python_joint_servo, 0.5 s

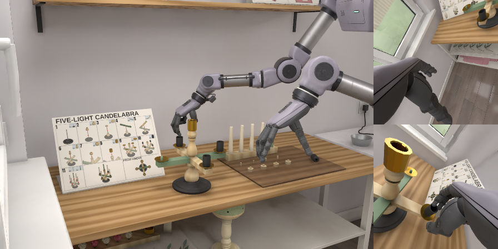R joints 26 1 60 16 -52 -26, 614 -240 191, 0 0 -100, 94 34 0, 39, tips 15 20 124, 23 74 126, 5 74 125, -11 40 66, -27 38 59. L joints -22 10 132 0 -82 0, 317 326 303, -15 17 -97, -99 4 16, 96, tips 15 12 123, 26 -105 124, 5 -106 125, -16 -106 122, -40 -102 103. Torso joints 790. Base. Camera 509 1230 618, 7 -96 -26, -100 -7 0
right.servo_j([0.452, 0.013, 1.045, 0.283, -0.903, -0.457])
right.gripper.move(0.039)
right.move_thumb(0.015, 0.020, 0.124)
right.move_index(0.023, 0.074, 0.126)
right.move_middle(0.005, 0.074, 0.125)
right.move_ring(-0.011, 0.040, 0.066)
right.move_little(-0.027, 0.038, 0.059)
left.servo_j([-0.385, 0.176, 2.307, 0.003, -1.431, 0.002])
left.gripper.move(0.096)
left.move_thumb(0.015, 0.012, 0.123)
left.move_index(0.026, -0.105, 0.124)
left.move_middle(0.005, -0.106, 0.125)
left.move_ring(-0.016, -0.106, 0.122)
left.move_little(-0.040, -0.102, 0.103)
torso.move(0.790)
base.move(0.000, 0.000, 0.000)

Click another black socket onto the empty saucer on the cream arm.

right.servo_j([0.437, 0.012, 1.007, 0.296, -0.852, -0.477])
right.gripper.move(0.040)
right.move_index(0.023, 0.075, 0.125)
right.move_ring(-0.012, 0.041, 0.065)
left.servo_j([-0.390, 0.178, 2.310, 0.004, -1.430, 0.004])
